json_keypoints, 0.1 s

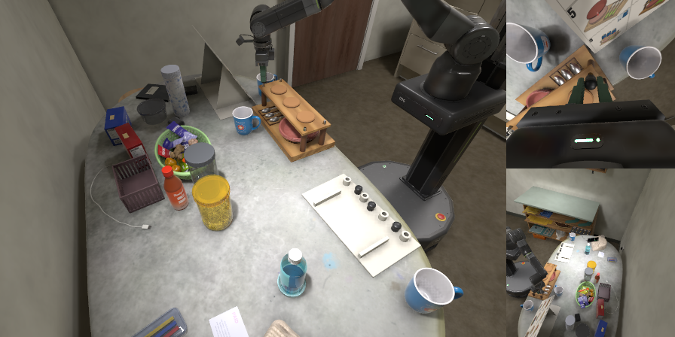R 602 -410 167, -1 1 -100, -51 -86 0, 23. Base. Camera 1053 553 748, -25 -64 -73, -91 41 -5
{"arm": {"points": [603.1, -410.2, 286.8, 613.2, -391.0, 166.8, 591.4, -428.0, 166.8]}, "base": [0.0, 0.0, 0.000]}

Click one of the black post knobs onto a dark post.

{"arm": {"points": [603.2, -411.4, 284.8, 607.7, -402.5, 164.8, 597.6, -419.8, 164.8]}}
